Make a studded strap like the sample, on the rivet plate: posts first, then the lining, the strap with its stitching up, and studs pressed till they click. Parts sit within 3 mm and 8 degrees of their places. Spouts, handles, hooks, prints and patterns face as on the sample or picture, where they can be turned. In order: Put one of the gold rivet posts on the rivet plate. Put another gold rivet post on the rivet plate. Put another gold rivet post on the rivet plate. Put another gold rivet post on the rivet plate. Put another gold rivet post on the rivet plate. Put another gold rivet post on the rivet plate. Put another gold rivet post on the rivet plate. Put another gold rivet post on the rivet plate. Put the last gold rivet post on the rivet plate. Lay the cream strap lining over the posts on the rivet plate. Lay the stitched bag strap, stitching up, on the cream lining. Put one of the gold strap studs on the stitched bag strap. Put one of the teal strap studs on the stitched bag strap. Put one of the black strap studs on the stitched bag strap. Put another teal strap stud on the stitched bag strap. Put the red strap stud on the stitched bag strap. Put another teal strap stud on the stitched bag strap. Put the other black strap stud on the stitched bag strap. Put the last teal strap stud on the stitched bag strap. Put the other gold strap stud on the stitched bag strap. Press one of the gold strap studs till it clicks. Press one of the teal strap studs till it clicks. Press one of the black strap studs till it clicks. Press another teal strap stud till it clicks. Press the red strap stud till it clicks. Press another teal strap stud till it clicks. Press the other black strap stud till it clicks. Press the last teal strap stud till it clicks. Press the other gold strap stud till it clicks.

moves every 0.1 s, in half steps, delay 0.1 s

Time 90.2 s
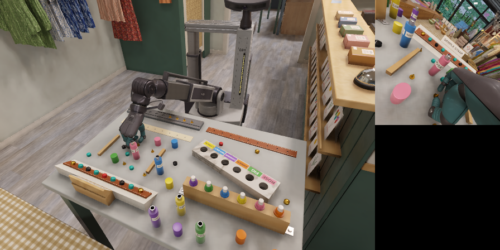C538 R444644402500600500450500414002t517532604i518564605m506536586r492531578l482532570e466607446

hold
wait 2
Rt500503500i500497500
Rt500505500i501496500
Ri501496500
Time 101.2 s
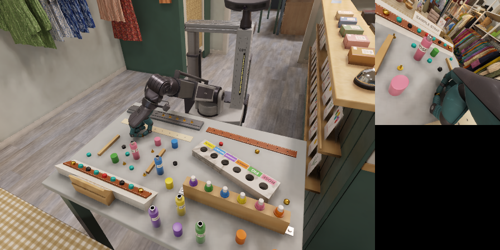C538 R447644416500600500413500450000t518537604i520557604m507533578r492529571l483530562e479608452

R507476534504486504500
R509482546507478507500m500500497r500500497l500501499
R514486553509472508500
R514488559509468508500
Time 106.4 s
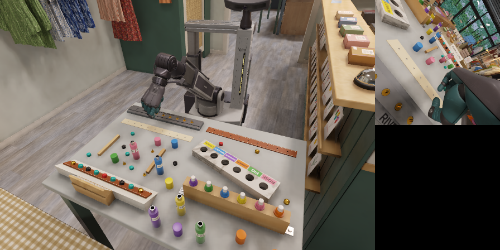C538 R459632433477597508471501404002t517532604i518564605m507535584r492529572l482531566e485599475

R503496392499470499500m500501502r500501503l500501504
R501496392499472499500m500501503r500501503
R495496395499472499500r500501502
R494496394497470497500
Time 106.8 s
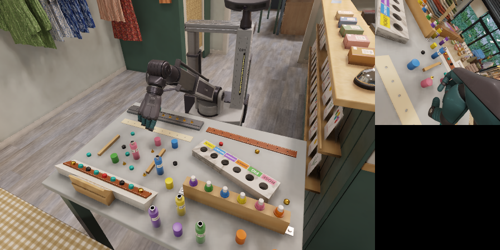C538 R459630409477597503492501400002t517533604i518564605m507536586r492531577l481532570e480596456

R492496393497470497500
R491496394499472499500
R489496393499470499500
R488498394499470499500
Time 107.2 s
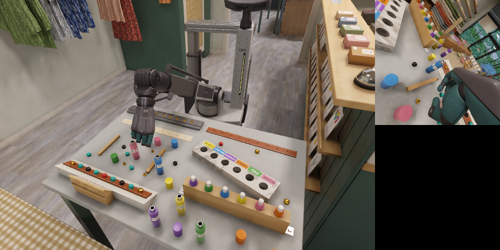C538 R457629386478597498514501401002t517533604i518564605m507536587r491531578l482532570e472594436

R490504404497474497500
R490512416497478497500
R492526444499486499500
R496536472500494500500
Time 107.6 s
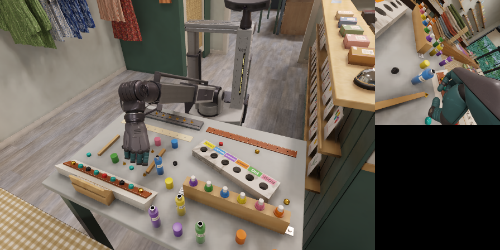C538 R455631367480598494532501405002t517533604i518564605m507536587r491531578l482532570e464593416

R499534489
R500524497
hold
hold
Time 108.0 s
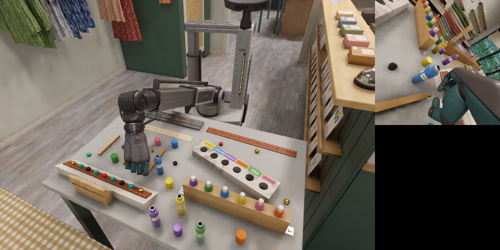C538 R455637364480598494534501406002t517533604i518564605m507536587r491531578l482532570e463599412

R499500501
hold
hold
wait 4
R500512497499498499500
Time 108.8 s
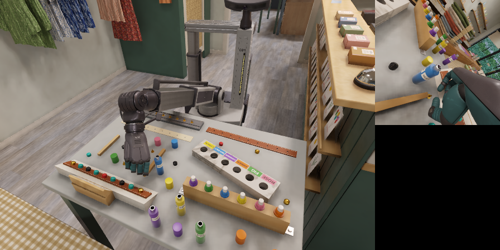C538 R455637364480598494533501406002t517533604i518564605m507536587r491531578l482532570e463599413

R501522499
R500526500
R500526500
R499522499
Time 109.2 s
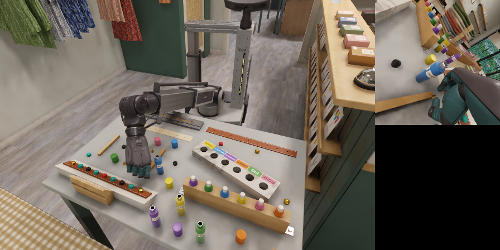C538 R456642364481598493534500406002t517533604i518564605m507536587r491531578l482532570e463603413

R499516499
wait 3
Rt500503500i500497500
Rt500505500i500496500
Ri500496500
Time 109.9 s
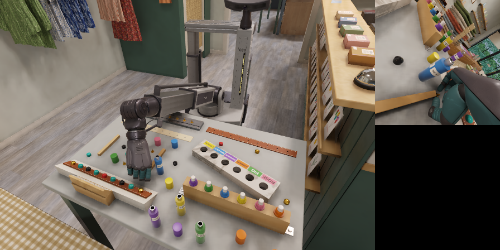C538 R456645364481598493534500406002t517533604i518563604m507536587r491531578l482532570e463606413

Ri501495499
R499502499t500497500i501495499
Ri501495499
Ri500496499
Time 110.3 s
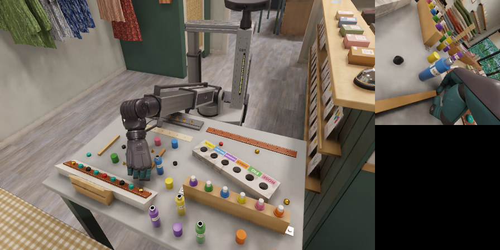C538 R455645364481598493534500406000t517536605i519557604m507536587r491531578l482532570e463606413

Rt500503499i500499499m500500499r500500499l501500500
Ri500499499m500499496r500499497l501499497
Rt500505499m500498496r500499496l501499496
Rt501503499i501497499m500498496r500499496l501499496
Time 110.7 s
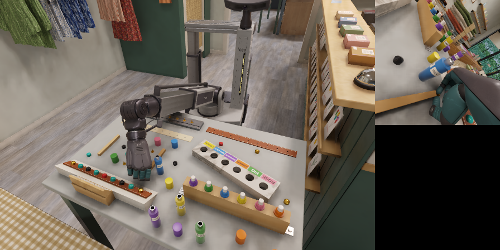C538 R455645364481598493534500406000t517535604i519555603m507536586r492531577l482532569e463606413

Ri501497498m500498496r500499496l501500497
R500502500m500499496r500499496l501500498
hold
Rt500502498i500496498m500500497r500500497l501500499
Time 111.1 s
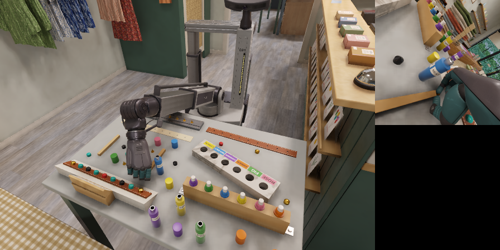C538 R455645364481598493534500406000t517537605i520556603m507534580r492529572l482531564e463606413

R500492500i500495497m500499497r500500497l501500498
R499476499t500503498m500499496r500500496l501500497
R499454501i501495497m500499496r500499496
R499438504r500500496l501500498
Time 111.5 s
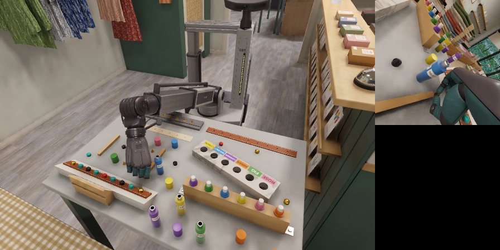C538 R456641364481598493534500406000t517536605i519556603m507533576r492529569l483531562e463604413

R498438523500504503500m500500498
R497448557500510503500
R497468584500516503500t500503497i501496498m500500499r500500497l501500499
R498490598502522507500
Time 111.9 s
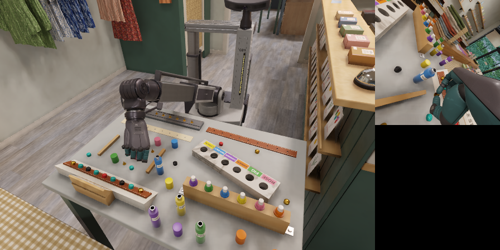C538 R455629373479597494530500404000t517536605i519555603m507533574r492529567l483531560e464593418

R498502603500526508500
R496506602500526508500
R496508602502526510500
R498506601503526508500
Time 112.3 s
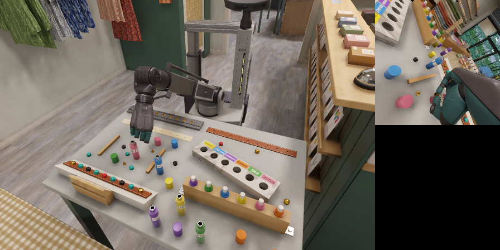C538 R455629395472596498511501401000t518537605i520556604m507533573r493529566l483531558e471594439

R496506602503528508500
R491508602502528510500
R486508601502526510500
R484508601502526507500
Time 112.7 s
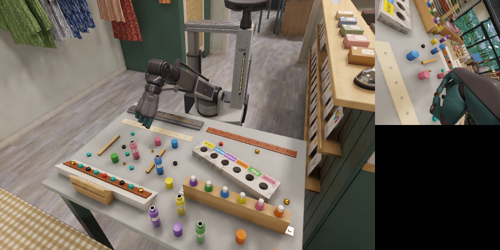C538 R454630418466594505491502400000t518537605i520556604m507533573r493529566l483531558e479597458

R479508600502528507500
R476508600503528508500
R476508595503526508500
R479508586503524508500
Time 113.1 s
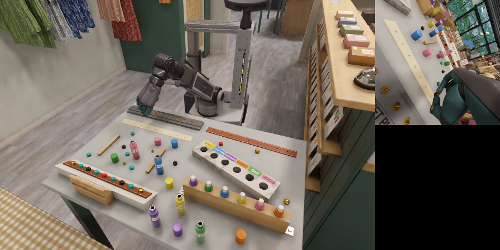C538 R450632440462592512471501404000t518537605i520556604m507533573r493529566l483531558e483601476

R484512572502520507500
R487514556502514504500
R489516536503508503500
R494520516
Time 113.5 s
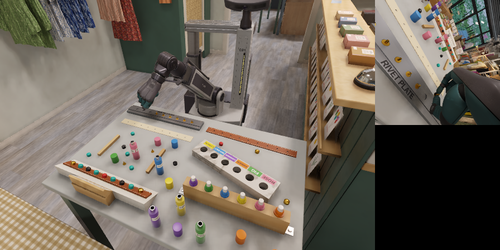C538 R447634455461590517459500409000t518537605i520556604m507533573r493529566l483531558e486605487

R497516500501502501500
hold
hold
hold
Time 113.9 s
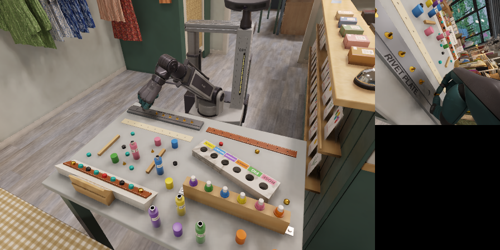C538 R446637456460590518458500409000t518537605i520556604m507533573r493529566l483531558e486607489

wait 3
R503510497
R507520495
R507520495
R504516496
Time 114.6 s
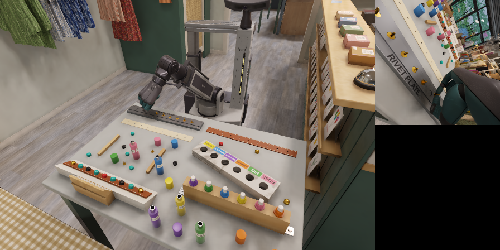C538 R447639456460590518458500409000t518537605i520556604m507533573r493529566l483531558e487609488

R503510497
R500508497
R500506497
R503504497
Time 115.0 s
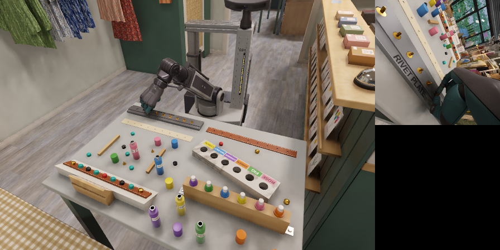C538 R448641456460590518458500409000t517537604i520556604m507533573r493529566l483531558e488611488

R504504496
hold
hold
Rt501502499i501496498
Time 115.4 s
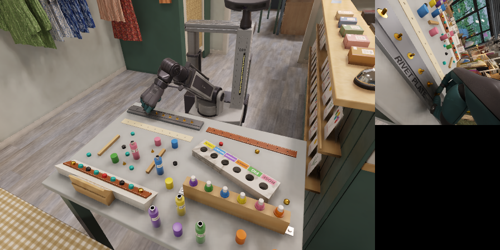C538 R449641455460590518458500409000t517537604i520556604m507533573r493529566l483531558e488611488

Rt500501499i500499499r500500499
Rt500499500i500501500r500500499l501500500
Rr499500500l499500500
R500504497t501498500i500501501r499500500l500500501
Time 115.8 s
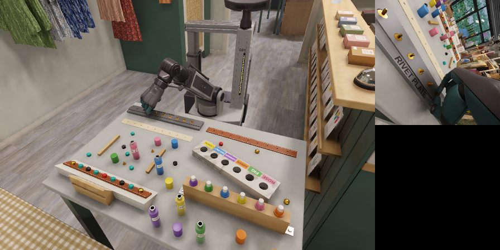C538 R449641455460590518458500409000t516537604i520556603m507533573r493529566l483531558e488611488

Ri500502501r499500500l500500501
Rt500496501i499505502r501500500l501500500
Rt500494501i498509503m500501504r500500503l501500503
Rt501494501i498510503m500502508r500501505l500500505
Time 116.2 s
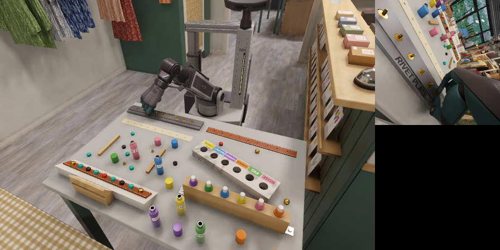C538 R449641455460590518458500409000t517535604i520556603m507533573r492529566l482531559e488611488

Rt502495500i498510503m500500507r499501506l500500507
R499502499i498508503m499501506l500501508
R499488499i498507502m499501505r499501503
R498470496t500503500i500501501m499503506r499501505l500502506
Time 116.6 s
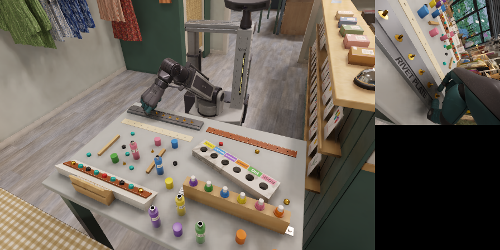C538 R449641455460590518458500409005t518529604i518564604m507534581r492530573l482531565e488611488

R502462477500496497500t500503499i501495498m500502503r500501503l500501503
R505462456500490494500t499501500i500498500m500501502r500501503l500501503
R508474434501482493500t500501500i500499500
R511486423501474490500t500502499i500498499m500500499r500500499l501500500
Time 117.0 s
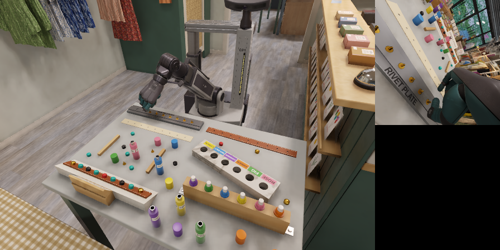C538 R450633450461591517461500408004t518531604i518564605m506536586r491531578l482532570e487604484

R512492416498468487500t500499500i500498500m500500501r500500499l501501501
R513494412498466485500t500499500i500499500
R513496412499468486500t500502499i501497499m500500499r500499498l500500499
R511496413498468487500t500501500i500500499m500501500r500499500l500500501
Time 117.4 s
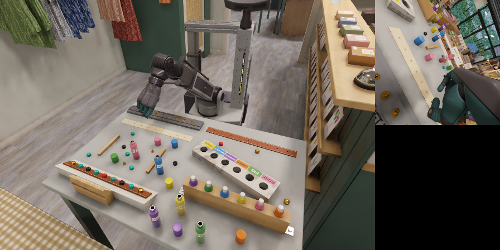C538 R453631432466594509482503402004t518531604i518563605m506536587r491532578l482532570e481598472

R511496410497466486500t500501500i500501500l500500501
R510494412497466486500t500500501m500500501
R511496413498468485500i500500501
R511498413498468485500
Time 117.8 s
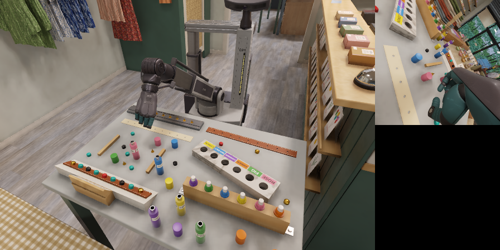C538 R456630413474597501507503400003t518532604i518563604m506537586r492531578l482532571e474595457

R510504420498470487500
R508512432498476490500
R505526453498486493500
R503536476498494496500
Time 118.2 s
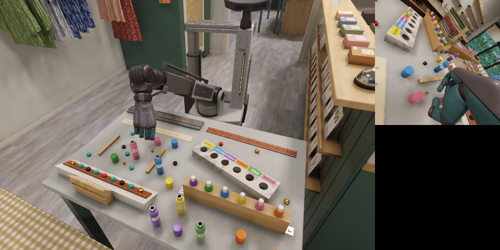C538 R458630396483599497529502404002t518532604i518563605m506536587r492531578l482532571e466594441

R501534493499498499500
R499522499
R497512500
hold
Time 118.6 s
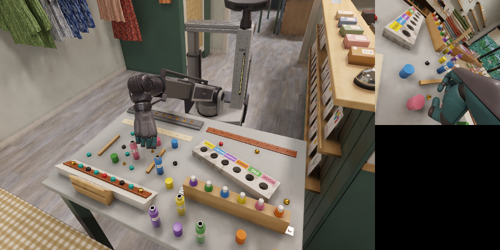C538 R459637393485599496532500405002t518533604i518563605m506536587r492531578l482532571e465600438

hold
hold
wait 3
R500510497
R501522496
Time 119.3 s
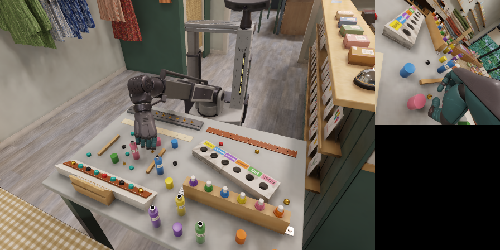C538 R459638393485599495531500405002t518532604i518563605m506536587r492531578l482532571e465601439

R501528496
R501526499
R500522500
R499516499
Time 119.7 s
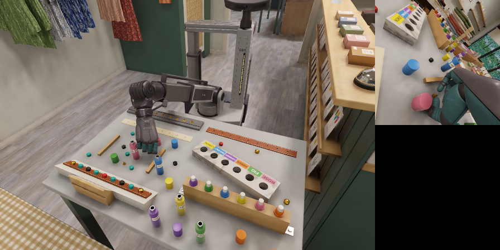C538 R459643392485599495531500405002t518532604i518563605m506536587r492531578l482532571e466605438

hold
R499502499
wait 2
Rt500504500i500497499
Rt500505500i501495499
hold
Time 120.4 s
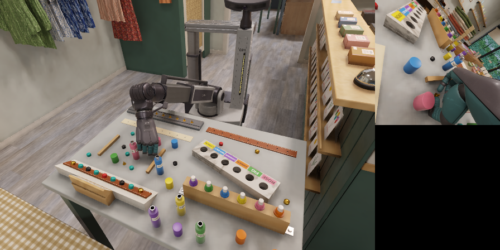C538 R459645392485599495531500405000t518534604i519561604m506536587r492531578l482532571e466607438

Rt500503500i501496499
Ri500496499
Rt500498500i500496499
Rt500500498i500498499r500500499l501500499
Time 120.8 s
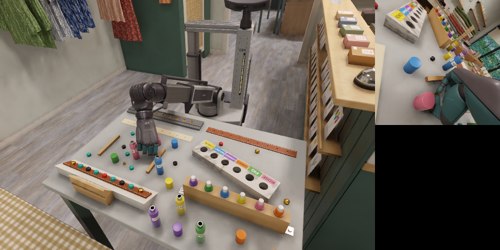C538 R459645392485599495531500405000t518537605i519557604m506536587r492531578l482532571e466607438

Rt501503497i501497498m500499496r500499496l501500497
Rm500498496l502499496
Rt500505498i501496498m500498496r500499496l502499496
Rm500498496r500499496l502499496
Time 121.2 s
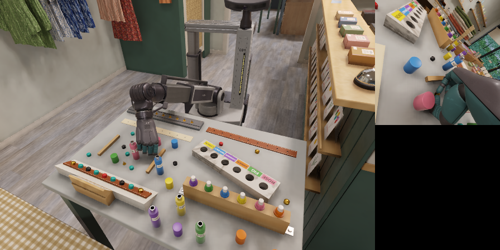C538 R459645392485599495531500405000t518537604i520556603m506535583r492530575l482531567e466607438

Rm500498496r500499496l501499496
Rm500499496r500499496l501500496
R500492500m500499496r500499496
R500474500m500499496r500499496l501500498
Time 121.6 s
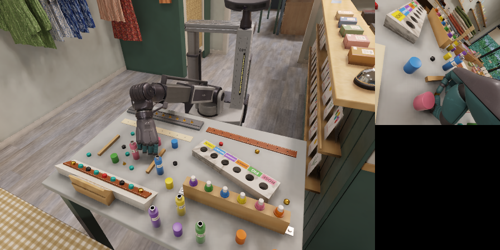C538 R459645392485599495531500405000t518537605i520556604m506533579r492529571l483530562e466607438

R499454501m500499496r500499496l500500498
R496438504
R490438523499504501500
R481452556499512504500m500501498r500501498
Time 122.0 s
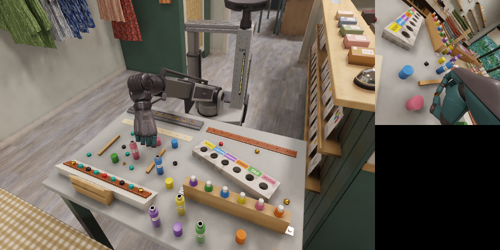C538 R459634393485599495531500405000t518537605i520556604m506532574r492528568l483530559e465599438

R474472582502520507500
R470492592502528510500
R469506599502534510500r500500497
R469510599501534511500
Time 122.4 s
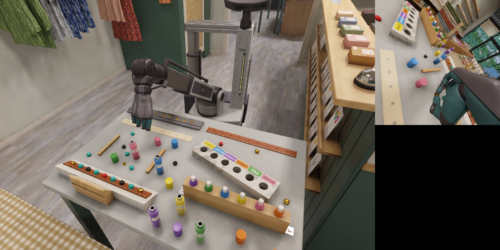C538 R453629411479598498514501401000t518537605i520556604m506533573r492529567l483530559e467594453

R469510596502534513500
R469510599502536513500
R468512598503536511500
R468510598503534511500
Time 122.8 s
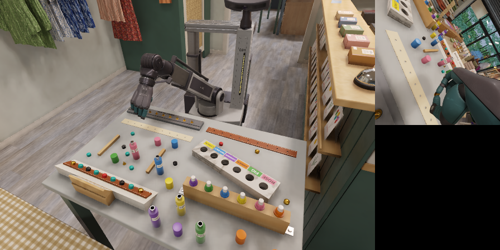C538 R447630433471596505488501401000t518537605i520556604m506533573r492529566l483530559e472597472

R469510593503532511500
R472510588503532511500
R475512572502526510500
R480516555502520507500
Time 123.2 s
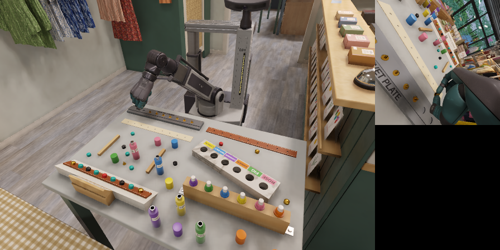C538 R441632454466593513465500406000t518537605i520556604m506533573r492529566l483530559e476601487

R486518536502512504500
R495520514503506503500
R499516501
hold
